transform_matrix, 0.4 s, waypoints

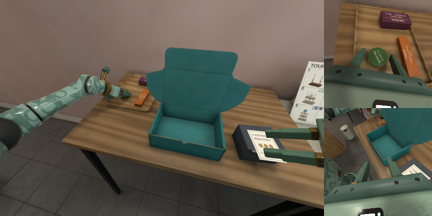R 425 -183 196, 28 78 -56, 94 -34 0, 50. L 726 371 40, 75 -21 -63, -27 -96 0, 69. Base. Head 14 42. Camera 203 20 454, 72 18 -67, 24 -97 0
right matrix: 0.191 0.941 0.279 0.425 0.527 -0.338 0.780 -0.183 0.828 -0.002 -0.561 0.196; gripper: 0.050
left matrix: 0.606 -0.275 0.747 0.726 -0.174 -0.962 -0.212 0.371 0.776 -0.001 -0.630 0.040; gripper: 0.069
base: 0.000 0.000 0.000
head: 0.245 0.735

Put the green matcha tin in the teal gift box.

right matrix: 0.191 0.941 0.279 0.425 0.527 -0.338 0.780 -0.183 0.828 -0.002 -0.560 0.197
left matrix: 0.607 -0.270 0.747 0.730 -0.171 -0.963 -0.209 0.369 0.776 -0.001 -0.631 0.030; gripper: 0.063
head: 0.246 0.736
